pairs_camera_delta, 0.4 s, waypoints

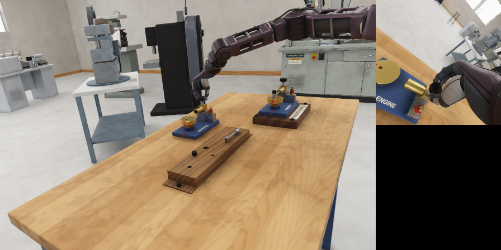R 55 -109 1034, 10 93 35, -76 -16 63, 21, tips 13 22 104, 20 56 105, 5 56 106, -9 34 53, -18 33 48. Camera 379, -10 -93 -35

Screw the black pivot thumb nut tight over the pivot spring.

position x=+0 y=-1 z=+1 rotation rx=+4.9 ry=+47.2 rz=+18.1 grip=-15 thumb thumb_x=+0 thumb_y=+11 thumb_z=-3 index index_x=-1 index_y=-6 index_z=-2 middle middle_x=+0 middle_y=-8 middle_z=-3 ring ring_x=+0 ring_y=+0 ring_z=-3 little little_x=+0 little_y=+1 little_z=-3
